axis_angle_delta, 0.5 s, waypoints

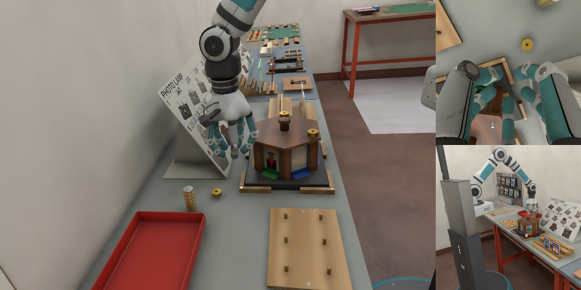R 523 -246 132, 0 0 -100, -3 -100 0, 38, tips 0 -27 146, 26 -9 147, 16 22 147, -16 22 147, -25 -9 146. Base. Camera 617 399 502, -8 -87 -48, -98 16 -12

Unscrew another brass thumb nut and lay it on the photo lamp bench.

position: -8.9 -0.3 2.7; rotation: 0.00 0.00 -1.00 51.9; thumb: 0.0 0.0 0.0; index: 0.0 0.0 0.0; middle: 0.0 -0.1 0.0; ring: 0.0 0.0 0.0; little: -0.1 0.0 0.0
base: 0.0 0.0 0.0
